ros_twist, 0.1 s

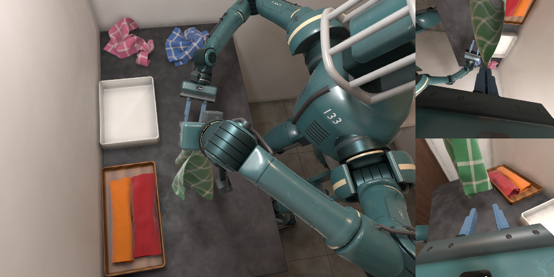R 430 -99 146, 29 85 -43, 95 -29 8, 35. L 446 83 459, 10 -55 -83, 98 -8 17, 2. Camera 511 372 1063, -12 -40 -91, -99 15 6

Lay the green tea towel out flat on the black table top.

right_twist: {linear: {x: -0.011, y: 0.029, z: 0.003}, angular: {x: 0.02, y: -0.20, z: -0.19}}
right_gripper: {position: 0.035}
left_twist: {linear: {x: -0.009, y: -0.002, z: 0.004}, angular: {x: -0.02, y: 0.18, z: 0.22}}
left_gripper: {position: 0.003}
